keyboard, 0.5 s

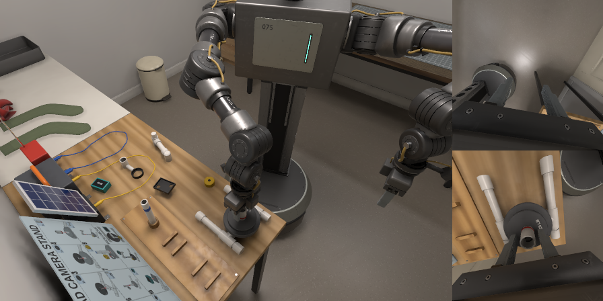R 32 733 421, 0 100 0, 67 0 74, 42. L 435 643 419, 0 100 0, -59 0 -81, 60. Base. Camera 1587, -2 73 68, 100 2 0

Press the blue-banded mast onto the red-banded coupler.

R> a12 r51 w1 z3
